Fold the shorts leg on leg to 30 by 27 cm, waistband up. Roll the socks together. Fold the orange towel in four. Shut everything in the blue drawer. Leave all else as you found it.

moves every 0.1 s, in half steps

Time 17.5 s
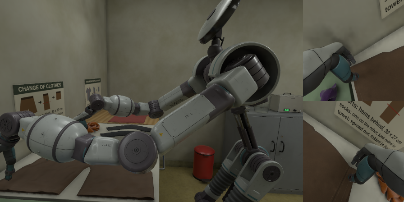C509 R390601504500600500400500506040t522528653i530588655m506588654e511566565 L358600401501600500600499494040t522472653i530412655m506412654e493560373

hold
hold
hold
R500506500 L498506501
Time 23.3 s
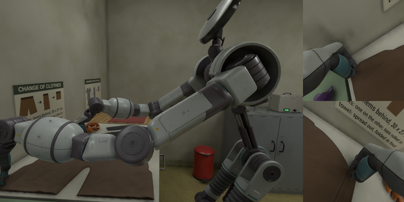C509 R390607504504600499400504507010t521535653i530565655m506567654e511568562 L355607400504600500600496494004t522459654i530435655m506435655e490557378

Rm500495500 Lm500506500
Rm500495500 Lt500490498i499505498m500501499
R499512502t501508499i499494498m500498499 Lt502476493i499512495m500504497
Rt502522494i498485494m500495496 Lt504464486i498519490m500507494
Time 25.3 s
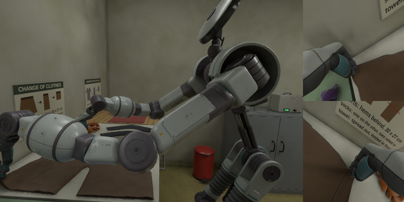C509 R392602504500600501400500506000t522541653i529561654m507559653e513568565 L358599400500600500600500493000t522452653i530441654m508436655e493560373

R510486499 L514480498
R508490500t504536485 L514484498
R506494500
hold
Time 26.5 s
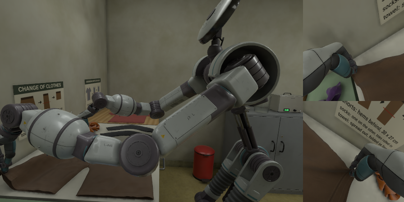C509 R394597504499600500400499506000t522541653i529561654m505558653e513567567 L361591400499600500600501493000t522452653i530441654m508436655e495560369

R510476499501500502500 L520450498499500502500
R510474499 L523446499499500502500
R510474499501500502500 L525444499501500502500
R512472498499500504500 L529442500501500504500
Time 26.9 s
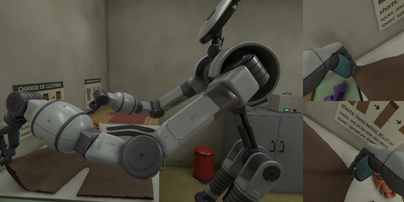C509 R396592504497600500400497506000t522541653i529561654m505558653e514567568 L366580400497600500600503494000t522452653i530441654m508436655e497560365

R514470498 L532440497
R515468500499500502500e503490516 L536438495501500502500
R516468499501500504500 L537436497501500504500
R517468501501500504500 L541438498501500504500e514494469
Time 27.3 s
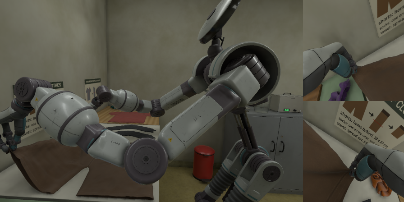C509 R399585504494600500400494506000t522542653i529561654m505558653e514565571 L373568400494600500600506494000t522452653i530441654m508436655e499560360

R520470498501500504500 L545438497501500504500e513494467
R520466498500500506500 L547434496501500504500
R522470498500500506500 L549438496501500504500
R525472499500500506500 L551440497499500504500
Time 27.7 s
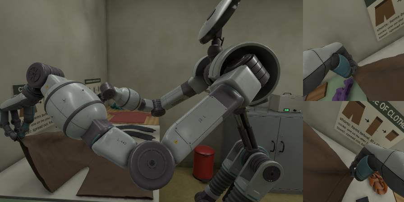C509 R403579503490599500401490506000t522542653i529561654m505558653e516565573 L382555399490600501599510494000t522452653i530441654m508436655e503559354

R525472499 L553446497499500504500
R525476499501500504500 L555454496501500504500
R525478499501500504500 L555458496501500504500
R525482499501500504500 L555462494501500504500
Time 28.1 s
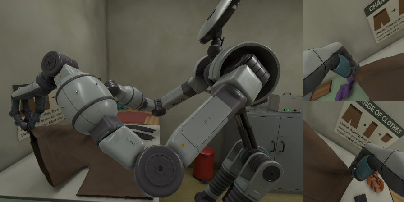C509 R408574503486599501401486506000t522542653i529561654m505558653e518565576 L393546398486599500599514494000t522452653i530441654m508436655e507560348

R525482499501500504500 L553466497501500502500
R523482499499500504500 L551472497501500502500
R523484499 L549474496501500502500
R521488500501500502500 L547480496501500502500
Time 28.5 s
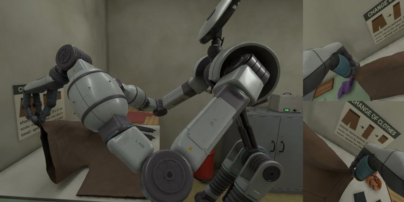C509 R412570503484599500402484506000t522542653i529561654m505558653e520566578 L403540398484599501598516494000t522452653i530441654m508436655e511561344

R518490499501500502500 L541482496501500502500
L524490497
R504498501
hold
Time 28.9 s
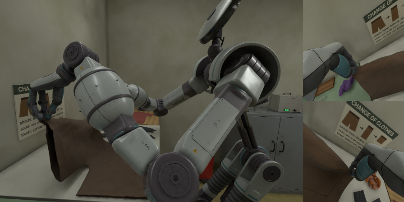C509 R414569503483598500402483506000t522542653i529561654m505558653e521566579 L408538397482598501598518494000t522452653i530441654m508436655e513561341

hold
hold
R500500500 B499500500
B490500500
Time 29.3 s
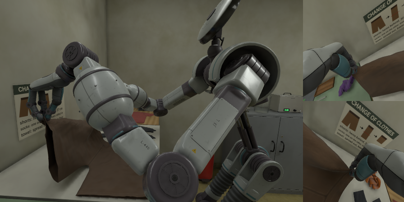C509 R414570503483599500402483506000t522542653i529561654m505558653e521566579 L408538397483599501598517494000t522452653i530441654m508436655e513561342

B476500500
B459500500
B447500500
B439500500
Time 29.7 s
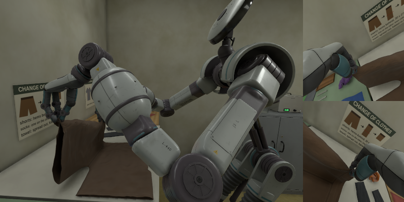C509 R431570502483599500402483506000t522542653i529561654m505558653e535566578 L424538396483599501598517494000t522452653i530441654m508436655e527561341

B439500500
B444500500
B455500500
B470500500
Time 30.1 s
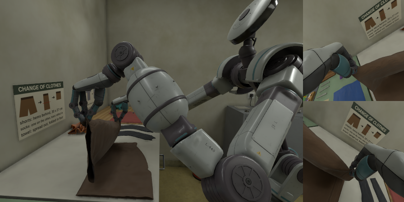C509 R453569500483598500402483506000t522542653i529561654m505558653e558566577 L447537395483598501598517494000t522452653i530441654m508436655e550561339

hold
hold
hold
hold
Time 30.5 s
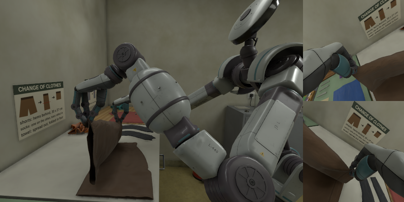C509 R453570500483599500402483506000t522542653i529561654m505558653e561566577 L446539395483599501598517494000t522452653i530441654m508436655e553561339

hold
hold
hold
hold
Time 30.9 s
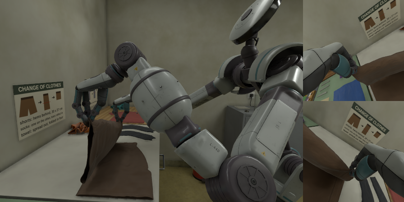C509 R454569500483599500402483506000t522542653i529561654m505558653e561566577 L448538395483599501598517494000t522452653i530441654m508436655e553561339

hold
hold
hold
hold
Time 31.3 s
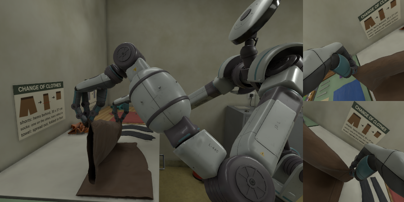C509 R454569500483599500402483506000t522542653i529561654m505558653e561566577 L447538395483599501598517494000t522452653i530441654m508436655e553561339

hold
hold
hold
L500500500
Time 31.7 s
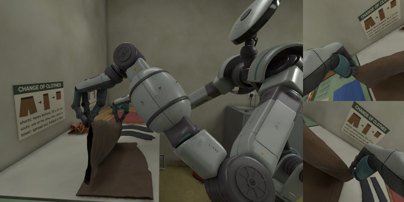C509 R454570500483599500402483506000t522542653i529561654m505558653e561566577 L447538395483599501598517494000t522452653i530441654m508436655e553561339

hold
hold
hold
hold
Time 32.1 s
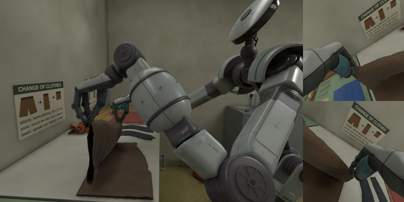C509 R454569500483599500402483506000t522542653i529561654m505558653e561566577 L447538395483599501598517494000t522452653i530441654m508436655e553561339

R500500500
hold
hold
hold
